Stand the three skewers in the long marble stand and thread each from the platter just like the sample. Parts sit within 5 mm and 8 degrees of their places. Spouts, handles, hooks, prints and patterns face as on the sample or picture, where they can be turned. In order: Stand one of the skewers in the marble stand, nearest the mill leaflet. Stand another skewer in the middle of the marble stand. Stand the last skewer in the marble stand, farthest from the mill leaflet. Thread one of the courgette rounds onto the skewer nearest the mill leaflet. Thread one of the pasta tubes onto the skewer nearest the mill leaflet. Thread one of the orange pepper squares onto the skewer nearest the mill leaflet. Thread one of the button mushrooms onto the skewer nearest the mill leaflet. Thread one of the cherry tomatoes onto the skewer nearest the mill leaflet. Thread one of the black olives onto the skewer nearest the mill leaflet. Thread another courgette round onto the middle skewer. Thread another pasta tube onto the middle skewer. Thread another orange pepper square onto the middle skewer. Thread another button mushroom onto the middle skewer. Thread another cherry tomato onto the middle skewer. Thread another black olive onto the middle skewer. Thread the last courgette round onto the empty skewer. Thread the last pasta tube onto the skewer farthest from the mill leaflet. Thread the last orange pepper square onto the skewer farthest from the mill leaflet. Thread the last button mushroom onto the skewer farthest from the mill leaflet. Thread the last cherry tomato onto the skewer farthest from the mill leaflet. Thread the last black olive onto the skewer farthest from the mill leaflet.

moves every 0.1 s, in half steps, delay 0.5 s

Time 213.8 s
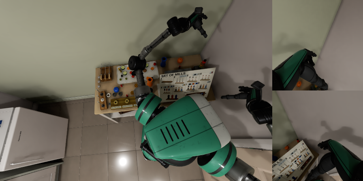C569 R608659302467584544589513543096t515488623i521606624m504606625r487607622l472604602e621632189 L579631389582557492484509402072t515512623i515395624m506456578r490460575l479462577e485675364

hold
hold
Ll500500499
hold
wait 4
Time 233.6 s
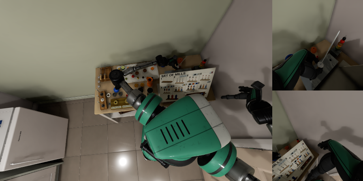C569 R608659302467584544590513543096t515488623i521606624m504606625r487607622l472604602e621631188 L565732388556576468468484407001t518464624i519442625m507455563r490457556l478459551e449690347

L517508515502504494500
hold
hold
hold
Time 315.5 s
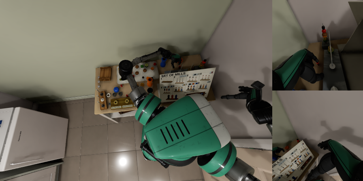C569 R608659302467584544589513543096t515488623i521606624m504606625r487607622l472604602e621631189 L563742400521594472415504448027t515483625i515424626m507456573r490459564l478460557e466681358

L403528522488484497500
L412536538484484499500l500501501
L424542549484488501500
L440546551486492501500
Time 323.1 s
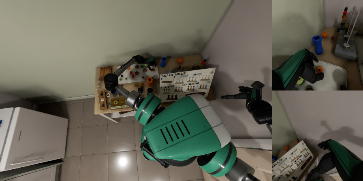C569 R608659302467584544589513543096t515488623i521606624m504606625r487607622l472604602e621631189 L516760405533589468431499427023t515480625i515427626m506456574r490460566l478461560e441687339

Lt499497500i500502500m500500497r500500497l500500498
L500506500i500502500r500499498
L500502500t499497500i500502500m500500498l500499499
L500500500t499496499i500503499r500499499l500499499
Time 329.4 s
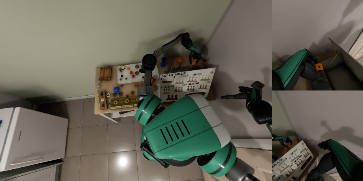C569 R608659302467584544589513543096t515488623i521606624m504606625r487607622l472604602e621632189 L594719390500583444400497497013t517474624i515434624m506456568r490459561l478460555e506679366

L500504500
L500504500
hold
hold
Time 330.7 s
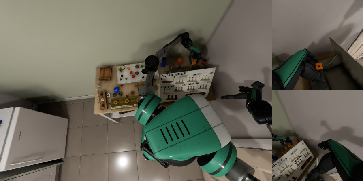C569 R608659302467584544589513543096t515488623i521606624m504606625r487607622l472604602e621631189 L594720390498578438400495497013t516473624i515433625m506456568r490459561l478460555e510682365

L500504500t500498500i501503500
hold
Li500502500
Lt500498500i500502500
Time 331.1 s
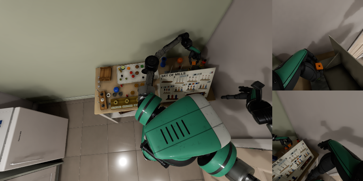C569 R608659302467584544589513543096t515488623i521606624m504606625r487607622l472604602e621631189 L594721390498578438400495497012t516472624i515433625m506456568r490459561l478460555e509682365

hold
Lt500501500i500499500m500500502r500500501l501501501
L498498498t499507500i499494500r500501503l500500502
Lt499510500i499491500m500500502r500501505l500500502
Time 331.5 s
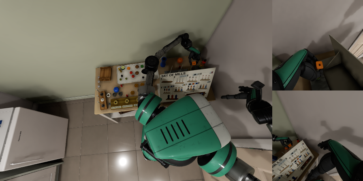C569 R608659302467584544589513543096t515488623i521606624m504606625r487607622l472604602e621631189 L594722390498578438400495497009t516471624i516435625m506457568r490459561l478460555e509683365

Lm500500502l500500502
Li500495500m500500502
Li500498500m500500502l500500501
L500496500506500498500m500500503l500500501
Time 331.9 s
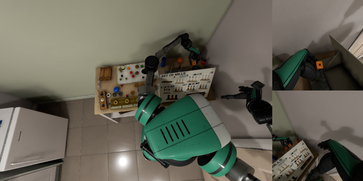C569 R608659302467584544589513543096t515488623i521606624m504606625r487607622l472604602e621631189 L594722390498578438400495497009t516471624i516435625m506457569r490459561l479460556e509683365

L500494498516500497500
L500488494526500497500l500501501
L500488494532500497500
L500486494534500496500
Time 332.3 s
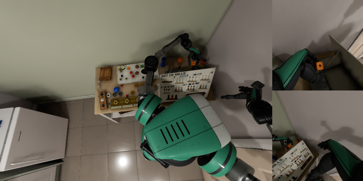C569 R608659302467584544589513543096t515488623i521606624m504606625r487607622l472604602e621631189 L593722390498578438400495497023t515480624i515426625m506457571r490460566l478460558e509683365

L500488494532500497500l501500500
L500488494528498499500
L500492496520500499500e480480497
L500496498510500498500
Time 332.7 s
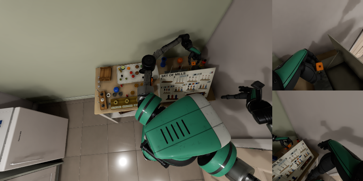C569 R608659302467584544589513543096t515488623i521606624m504606625r487607622l472604602e621631189 L594721390499586449400497497023t515480624i515426625m506457574r490460566l478461559e504681366

hold
hold
hold
hold
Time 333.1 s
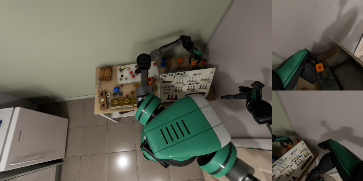C569 R608659302467584544589513543096t515488623i521606624m504606625r487607622l472604602e621631189 L594719389501595469400499496023t515480624i515426625m506457574r490460566l479461559e497676366

hold
hold
L500484500500500502500t500495500i500505500
L498470500t500490500i500511500
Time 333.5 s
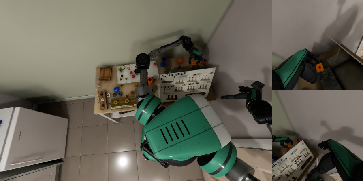C569 R608659302467584544589513543096t515488623i521606624m504606625r487607622l472604602e621631189 L594718390502596472400500496023t515480624i515426625m506457574r490460566l479461559e495675365

L498474500t500490500i500511500
Lt501490500i501511500
Lt500496501i500505500
Li500504500
Lt500497500
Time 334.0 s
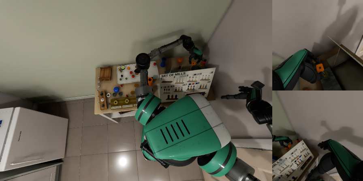C569 R608659302467584544589513543096t515488623i521606624m504606625r487607622l472604602e621631188 L594716390501596472400500496020t515478624i515428625m506457574r490460566l479461559e495674365

Lt501496499i501505499
Lt500498500i500501500
Li500499500
L500502500
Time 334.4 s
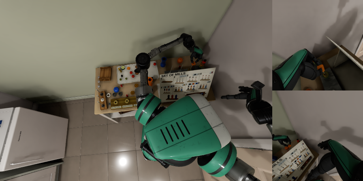C569 R608659302467584544589513543096t515488623i521606624m504606625r487607622l472604602e621631188 L593714390501596472400500496004t515468624i516440625m506457574r490460566l479461559e495673365

L500506500i500499500
L500508500
L500508500
L500508500
L500508500
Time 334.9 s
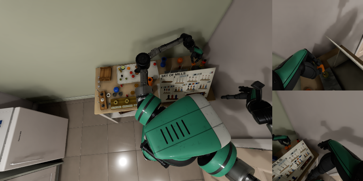C569 R608659302467584544589513543096t515488623i521606624m504606625r487607622l472604602e621631188 L593714390501596472400500496001t515465625i516442625m506457574r490460566l479461559e495673365

L500510500
L500512500
L500512500
L500510500t500499499
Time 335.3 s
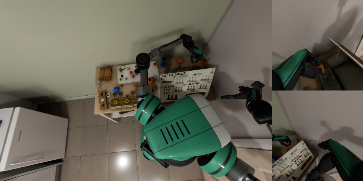C569 R608659302467584544589513543096t515488623i521606624m504606625r487607622l472604602e621631188 L593716390501596472400500496001t515465625i516442625m506457574r490460566l479461559e495674365

hold
hold
hold
L496508502498500500500i500501500
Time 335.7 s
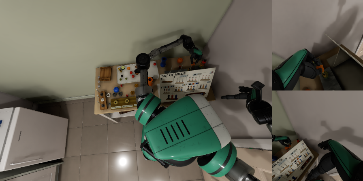C569 R608659302467584544589513543096t515488623i521606624m504606625r487607622l472604602e621631188 L594717389501596472400500496001t515465625i516442625m506457574r490460566l479461559e495675365

L496514504494500498500t500495499i500505499m500500499r500500499l500500499
L496528506488496499500t500492498i501508497m500500497r500500497l500500497
L498542506482490499500
L498554506480486499500t500495499i501505498m500500497r500500497e500524502
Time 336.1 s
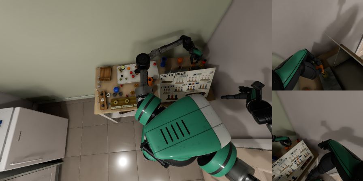C569 R608659302467584544589513543096t515488623i521606624m504606625r487607622l472604602e621631189 L594718389501596472400500496001t515465624i516441625m506457574r490460566l479461559e495675366

L496560506480484499500t499498499m500500497r500500497l500500498
L496564504486482501500m500500497l500499498
L496564502492482500500i500504499m500500497r500499497l500499498
L496554502496486500500t497499500i500505499m500500497l500499498
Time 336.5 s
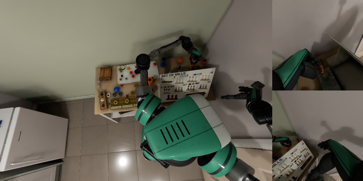C569 R608659302467584544589513543096t515488623i521606624m504606625r487607622l472604602e621631188 L593721390502595468400500495000t516463624i516443625m507457573r490460565l479461558e495677366

L496542502500490500500t497498500i501507498m500500497l500499498
L494528502500494502500m500500497r499499498l500499498
Lt497500500i501505498m500499498
Lt496502501i500503499
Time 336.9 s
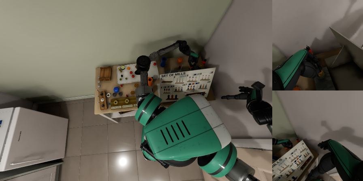C569 R608659302467584544589513543096t515488623i521606624m504606625r487607622l472604602e621631188 L594730390507589456401500484000t519459622i516443625m507456569r491460561l479460555e495682366

L496508504t496503501i500502499m500500502r500500501l501501501
Lt496504501i500501500m500501503r500500502l501501502
L498504502t496506501i500499500m500500502
L498500500500500500500t496514502i499491501m500500502r500500504l500500503
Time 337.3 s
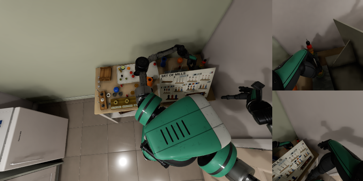C569 R608659302467584544589513543096t515488623i521606624m504606625r487607622l472604602e621631188 L594737389511589455403500476000t519458622i516443625m507456565r490459559l478459553e493685366

L500496498t496523502i498481501m500500502r500501505l500500503
Lt497524501i499479500m500502505r500500504l500500503
L500496506t498518500i499485499r500500502
L497490518t500508500m499500505r500500502l500500502
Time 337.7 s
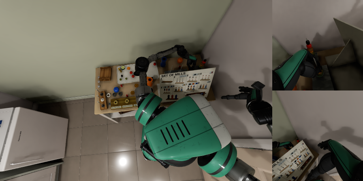C569 R608659302467584544589513543096t515488623i521606624m504606625r487607622l472604602e621631188 L593738389511589455403500476000t519458623i516443625m507456566r490459559l479459553e493685366

L483486531502498500500i500498500
L462486542506494500500l500501501e478486499
L434492543510488502500
L409504528514482503500
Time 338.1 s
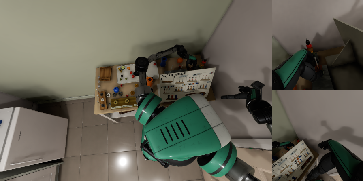C569 R608659302467584544589513543096t515488623i521606624m504606625r487607622l472604602e621631189 L593738389511589455403500476026t515482625i515424626m507457570r490459564l478460557e492685366

L394512511516480503500l501501501
L390514501516480503500
L390512497512482501500
L392514497508484502500
